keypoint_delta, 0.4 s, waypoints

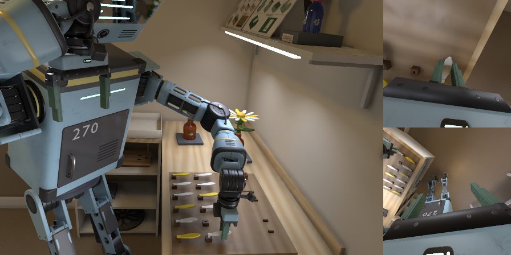R -221 213 613, 0 100 0, -56 0 -83, 110. L 160 690 806, 0 100 1, 10 1 -100, 19. Base. Camera 733, 3 36 93, 100 -7 0

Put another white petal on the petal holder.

R500500500 L497436540498501509501501490
